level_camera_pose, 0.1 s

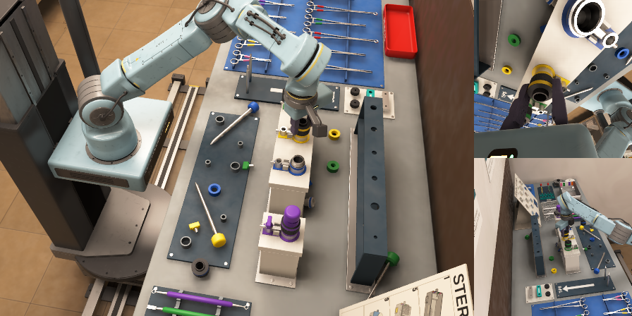R 133 759 706, 1 100 1, -84 1 -55, 34. Base. Camera 917, 0 77 63, 100 0 0
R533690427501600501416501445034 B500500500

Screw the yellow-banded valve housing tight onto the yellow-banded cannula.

R533690427501600499408500460000
